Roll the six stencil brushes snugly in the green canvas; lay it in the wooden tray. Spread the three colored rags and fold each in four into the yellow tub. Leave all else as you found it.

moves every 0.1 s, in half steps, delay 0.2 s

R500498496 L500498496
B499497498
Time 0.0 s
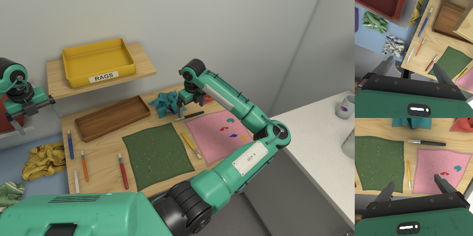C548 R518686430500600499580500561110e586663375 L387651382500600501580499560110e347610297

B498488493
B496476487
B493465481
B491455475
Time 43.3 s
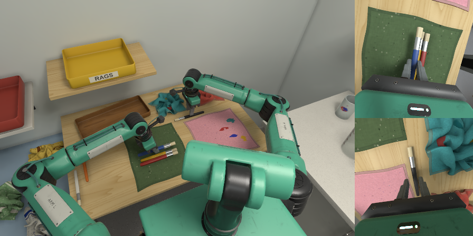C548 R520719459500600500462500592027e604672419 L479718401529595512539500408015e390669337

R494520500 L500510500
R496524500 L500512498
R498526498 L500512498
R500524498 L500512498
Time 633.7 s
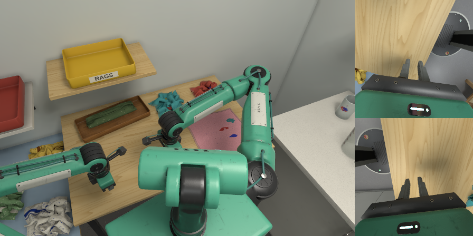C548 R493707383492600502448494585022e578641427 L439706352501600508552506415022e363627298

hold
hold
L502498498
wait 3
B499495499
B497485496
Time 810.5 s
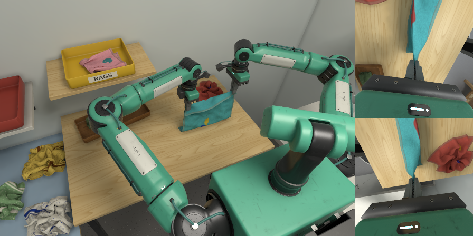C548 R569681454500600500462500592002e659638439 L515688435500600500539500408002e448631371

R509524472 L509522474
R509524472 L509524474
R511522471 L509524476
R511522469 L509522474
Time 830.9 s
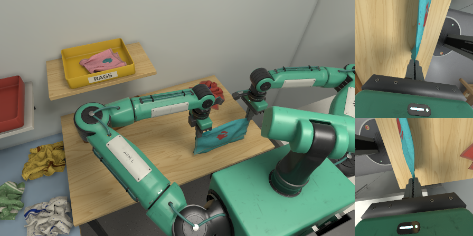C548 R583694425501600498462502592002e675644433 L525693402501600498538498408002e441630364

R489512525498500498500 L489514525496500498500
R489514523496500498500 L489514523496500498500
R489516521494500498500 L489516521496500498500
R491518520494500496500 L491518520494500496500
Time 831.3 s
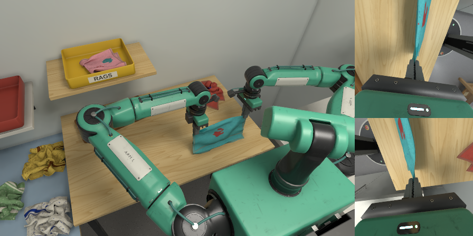C548 R580697431502600495462505592002e672646435 L523696408502600495538495408002e441633365

R491520518494500496500e482502509 L491520520492500496500
R491522518494500496500e484504509 L491524518492500496500
R491522518494500496500 L491524518494500496500
R491524518492500496500 L491524518494500496500e504518510
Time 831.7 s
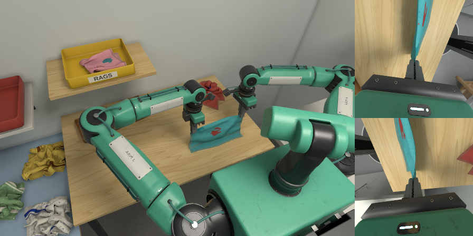C548 R578702436504599490462511592002e669647436 L521701413504599490538489408002e441638367

R491524518492500498500 L491524516492500498500e507516512
R491524516494500498500 L491524516492500498500e507518512
R493524516494500496500 L491524518492500496500
R493524518492500496500 L491524518492500496500
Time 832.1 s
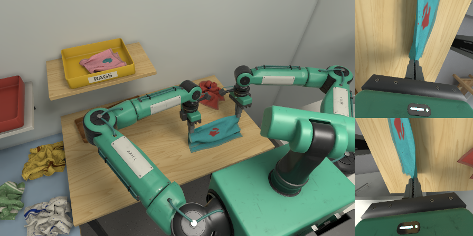C548 R576707441506598484462517591002e665650438 L519706418507599484538483409002e442642369

R491524518490500495500 L491522518492500494500
R491522518488500495500 L491522518490500495500
R491522518488500495500 L491522518488500495500
R491522518488500495500 L493524518488500495500
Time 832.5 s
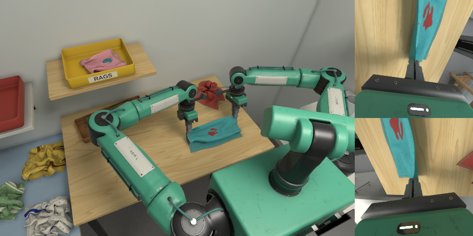C548 R574713445510597477463525590002e661653440 L517712422510597477537475410002e443646372

R491522516488500495500 L491524516488500495500
R491522516488500495500 L491522516488500495500
R493524518488502495500 L491522516486500495500
R493524516486500495500 L493524516486500495500
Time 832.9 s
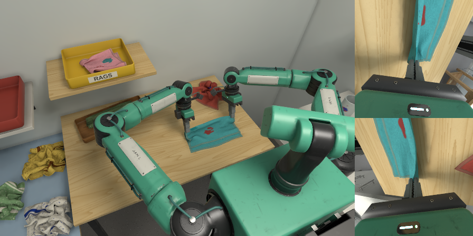C548 R572718450514594467464535586002e655656442 L515717427514594468536465413002e446652375

R493522516484500493500 L493524516486500495500
R493520514486500493500 L493520514486500495500
R494516508488500495500 L495516510488500495500e521518515
R496510504492500496500e478506503 L496510504492500496500
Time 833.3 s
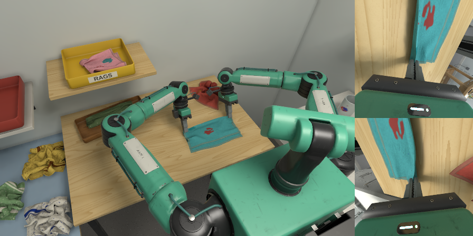C548 R571723454518588457467547582002e648660444 L514723431518589458534454418002e450658378

L498504500496500498500
R500500498 L500500498
hold
hold
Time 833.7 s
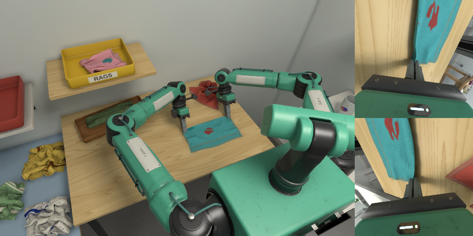C548 R570725455520586452468551579002e644662445 L513725432520586453533449421002e453660380

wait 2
R500498500500500500518 L498496500500500500518
R498494502 L498492502
R498492504 L498490504
R496490506 L496490504
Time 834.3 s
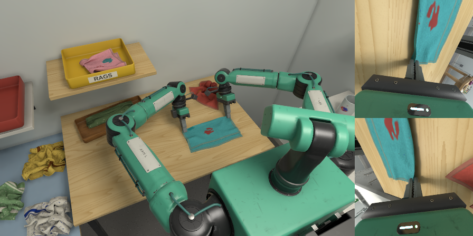C548 R570725456520586452468552579006e644662445 L513725433520586453533449421009e453660381

R494484508 L494486508
R493478512 L493480512
R495472512 L493472512
R495468510 L495468510
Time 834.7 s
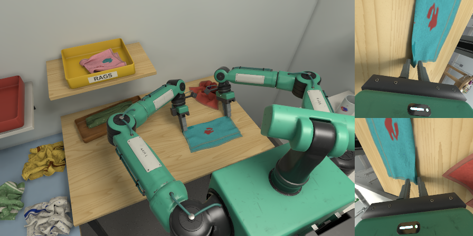C548 R569723457520586452468552579020e643661445 L512722434520586453533449421020e454659381

R496476504 L498478504
L500492500
hold
hold
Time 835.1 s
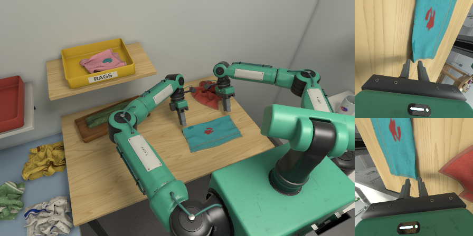C548 R568718460520586452468551579020e641659446 L511717437520586453533449421020e455657382

R504496500502500502525 L504492496504492502523
R508490500506500502500 L508484494506484506500
R512484501508500504500 L512476493510476509500
R514482503510500505500 L516472493513470511500
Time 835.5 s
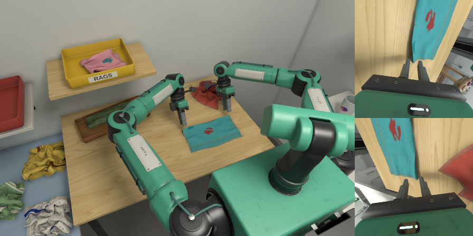C548 R569718461519586453467550580041e642659446 L512716437521587455536450421032e454657381

R516482507512500505500 L520472493513468511500e485466485
R516482507512500503500e520484495 L522474493515466511500
R516484507510500504500 L522478493515466511500
R514482507510500505500 L520480493513468511500
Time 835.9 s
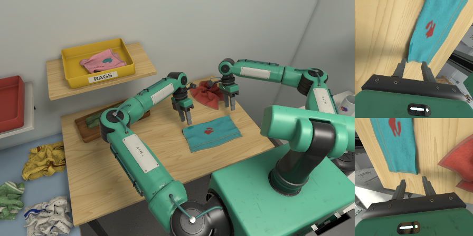C548 R572714462516590460466543584045e647657445 L515711436522592468557461428043e450651378

R516484507512500505500 L520486493513468511500
R516484507512500503500 L524488493515468511500
R516484507512500503500 L526492493511466511500
R516484507510498505500 L526496493506464510500
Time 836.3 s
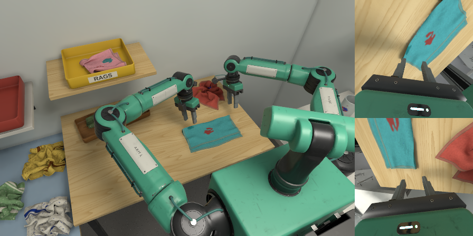C548 R576711464513594468464534587045e653654443 L520708435519597483577474441043e448644375

R516486509510500505500 L526498495504464508500e516478507
R516486509510500504500 L526498495502464508500
R518486509512500503500 L528500493500464508500
R519484511512500505500 L528500493500464508500
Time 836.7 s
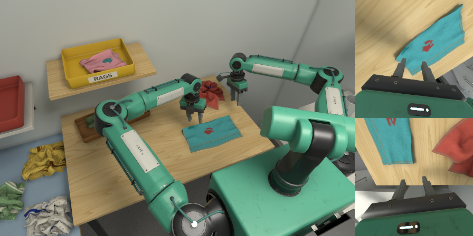C548 R579708466509597476463526589045e659652441 L526707434515599492591483463043e449638375

R517486511512500505500 L528502495500464508500
R517486511510500504500 L530502495500464508500e531480516
R515488513510500504500 L532504494500464508500e535476516
R517488515512500503500 L532504494500464508500e537482518
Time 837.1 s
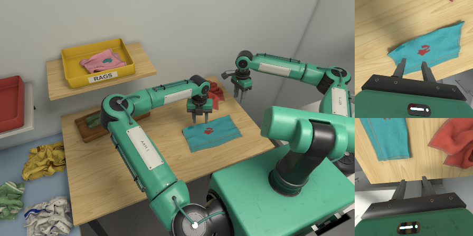C548 R583706469506599485462517591045e664651439 L532708433511599496599489489043e454634378

R517488515512500505500 L534506496502464508500
R515486515512500505500 L534508496502464508500
R515488515510500504500 L532510494500466508500
R513490515510500504500 L528510497500468506500
